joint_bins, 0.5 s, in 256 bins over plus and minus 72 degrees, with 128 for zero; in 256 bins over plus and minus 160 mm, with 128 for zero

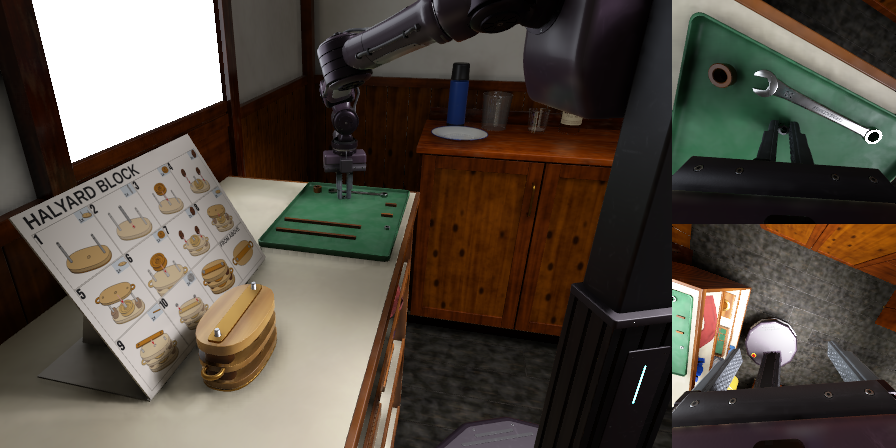R joints 137 35 -123 108 -76 34 157, 457 -165 1242, 0 0 -100, 0 -100 0, 110. L joints 57 44 -74 56 -69 -15 92, 536 367 877, 1 0 -100, -7 -100 0, 14. Torso joints 881. Base. Camera -689 613 1371, 89 -16 -42, -18 -98 0

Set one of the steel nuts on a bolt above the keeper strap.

128 128 128 128 128 128 128 255 129 130 129 132 125 127 130 1 128 128 128 128
